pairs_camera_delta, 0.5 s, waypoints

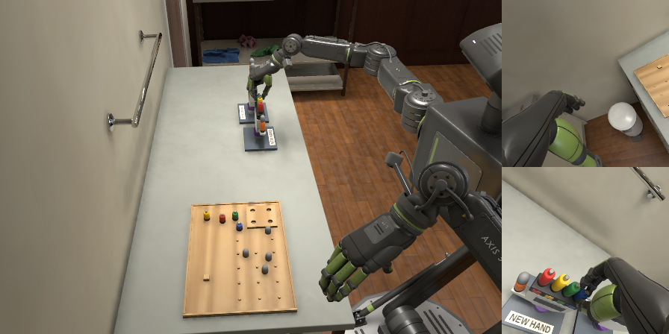R 31 -259 1613, -3 80 60, -100 -5 1, 8, tips 14 36 124, 24 60 125, 6 58 124, -10 43 56, -22 42 51. L 182 187 759, 1 79 61, 96 -18 21, 96, tips 15 12 123, 21 -106 124, 4 -106 125, -13 -107 122, -28 -104 102. Base. Camera 949, -1 -79 -61

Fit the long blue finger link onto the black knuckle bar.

R: position x=+2 y=+6 z=+5 rotation rx=+0.5 ry=+1.1 rz=-1.7 grip=-8 thumb thumb_x=+4 thumb_y=+27 thumb_z=-12 index index_x=-2 index_y=-14 index_z=-5 middle middle_x=+0 middle_y=-10 middle_z=-5 ring ring_x=-1 ring_y=-1 ring_z=+0 little little_x=+1 little_y=-1 little_z=+0 | L: position x=-2 y=-1 z=+2 rotation rx=-0.1 ry=+0.1 rz=-0.1 | base forward=+0 left=+0 turn_left=+0.0
